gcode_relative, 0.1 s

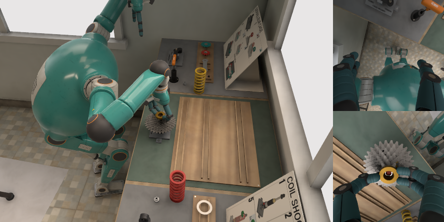R 320 -362 92, -1 -1 -100, -47 88 0, 32, tips 0 -25 129, 12 24 131, -12 24 130. L 313 119 251, 0 0 -100, 0 -100 0, 126, tips 0 75 145, 12 -74 147, -12 -74 147. Base. Camera 158 -1207 958, 16 70 -70, 98 -22 0

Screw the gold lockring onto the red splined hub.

T1 G91 G1 X0.2 Y-0.1 Z1.2 A0.4 B-0.3 C12.1 S17.5
T1 M100 (thumb) 0.0 -1.0 0.0
